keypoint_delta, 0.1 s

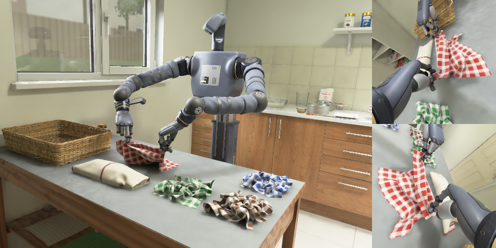R -253 350 1255, 0 100 0, 35 0 -94, 0, tips 10 50 120, 20 38 121, 6 63 124, -10 42 56, -22 42 51. L -58 351 1120, 0 100 0, 99 0 -17, 0, tips 18 -64 118, 24 -70 125, 5 -35 116, -10 -42 56, -22 -42 51. Base. Camera 463, 1 21 98, 100 -4 0

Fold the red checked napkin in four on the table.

R504488508499500504502500495t510525486i497492495m499485494r500500500l500500500 L505488507t502479486i497520494m500500500r500500500l501501500 B500500500
